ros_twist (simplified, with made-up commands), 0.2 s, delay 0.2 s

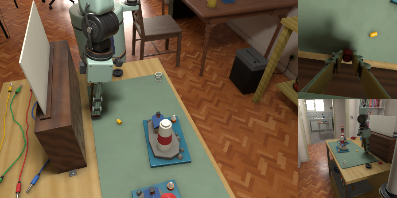R 622 -94 53, -1 -21 -98, 100 0 0, 32. Camera 1282 -59 696, -69 20 -69, 27 96 0

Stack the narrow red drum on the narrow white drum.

twist: {linear: {x: 0.126, y: 0.107, z: 0.143}, angular: {x: 0.00, y: -0.01, z: -0.07}}
gripper: {position: 0.030}
